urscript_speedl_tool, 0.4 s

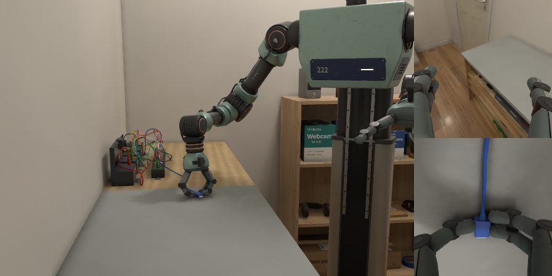R -35 426 1325, 6 99 -9, 86 0 50, 16, tips 0 -18 129, 12 15 130, -12 15 131. L 388 158 833, -52 41 -74, -82 0 58, 126, tips 0 75 145, 12 -74 147, -12 -74 147. Base. Camera 1228, 0 17 99, 100 1 0

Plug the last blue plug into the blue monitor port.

speedl(in_tool([-0.001, 0.001, -0.025, 0.00, 0.00, 0.00]), a=5) # right
rq_move(253) # right
set_thumb([0.000, 0.000, 0.000]) # right
set_index([0.000, 0.000, 0.000]) # right
set_middle([0.000, 0.000, 0.000]) # right
speedl(in_tool([0.000, 0.000, 0.000, 0.00, 0.00, 0.00]), a=5) # left
rq_move(0) # left
set_thumb([0.000, 0.000, 0.000]) # left
set_index([0.000, 0.000, 0.000]) # left
set_middle([0.000, 0.000, 0.000]) # left
set_base([0.000, 0.000, 0.000])
